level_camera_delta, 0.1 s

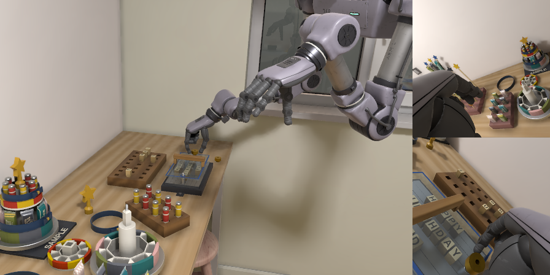R -17 546 1415, -4 100 -1, -99 -4 -11, 17, tips 15 24 124, 22 69 126, 5 43 74, -11 40 66, -27 38 59. L 133 226 793, -16 99 -6, 93 17 34, 96, tips 15 12 123, 26 -105 124, 5 -106 125, -16 -106 122, -40 -102 103. Base. Camera 620, 2 33 94, 100 -5 0

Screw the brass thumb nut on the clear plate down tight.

R498500499498455500501t500500500i500500500m500500500r500500500l500500500 L500500500500500500500 B500500500
